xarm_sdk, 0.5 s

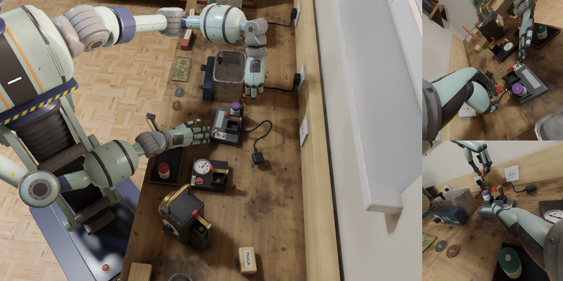R 258 392 902, -63 43 -65, 62 78 -9, 28, tips 55 104 74, 27 141 100, 4 153 102, -18 145 98. L 350 630 1015, 2 21 -98, -70 71 14, 11, tips 16 -35 123, 23 -60 124, 6 -61 124, -10 -40 65. Camera 895 -25 1918, -43 38 -82, 63 78 3
right.set_servo_cartesian([257.7, 391.8, 901.6, -172.0, -48.9, 135.1])
right.set_gripper_position(251)
right.move_thumb(55.3, 103.7, 74.3)
right.move_index(26.6, 140.7, 100.5)
right.move_middle(4.2, 153.3, 102.2)
right.move_ring(-17.9, 144.8, 97.8)
left.set_servo_cartesian([349.8, 630.5, 1015.1, 172.0, 9.6, -136.7])
left.set_gripper_position(97)
left.move_thumb(15.6, -34.8, 123.3)
left.move_index(23.3, -60.1, 124.4)
left.move_middle(6.2, -61.4, 124.2)
left.move_ring(-9.7, -40.3, 65.5)

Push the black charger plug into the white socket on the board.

right.set_servo_cartesian([257.3, 390.6, 897.3, -169.2, -48.6, 133.1])
right.set_gripper_position(222)
right.move_thumb(54.7, 103.9, 74.5)
right.move_index(27.1, 143.3, 96.9)
right.move_middle(-3.7, 147.3, 107.2)
left.set_servo_cartesian([317.2, 604.5, 992.3, 172.1, 9.4, -136.8])
left.set_gripper_position(122)
left.move_thumb(15.5, -32.4, 124.8)
left.move_index(23.4, -61.7, 125.6)
left.move_middle(6.2, -60.4, 124.4)
left.move_ring(-10.2, -40.2, 65.3)
